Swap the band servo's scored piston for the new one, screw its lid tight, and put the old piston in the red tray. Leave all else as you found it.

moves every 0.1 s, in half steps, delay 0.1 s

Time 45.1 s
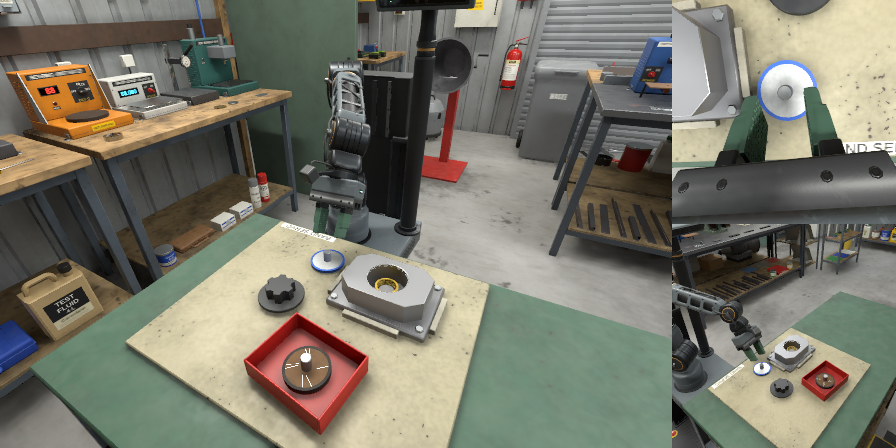C533 R492596381477584451410500543036e505537489

R490534480500500500500
R493526486
R494522487
R496512493
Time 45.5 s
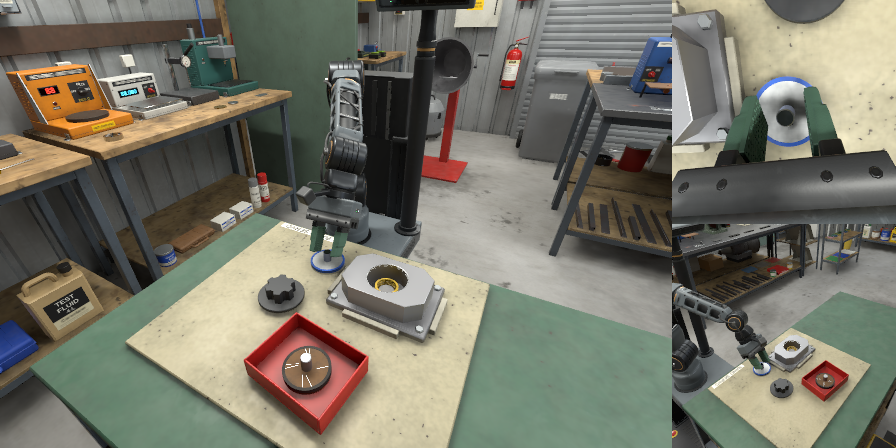C533 R490603378477584451410500543036e505537483

hold
hold
R500498500500500500464
hold
R500500500
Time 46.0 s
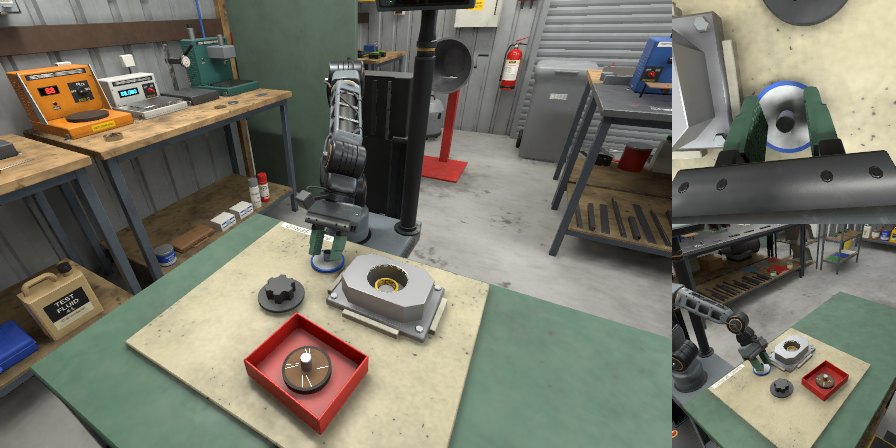C533 R490603378477584451410500543032e505537483

hold
hold
hold
hold
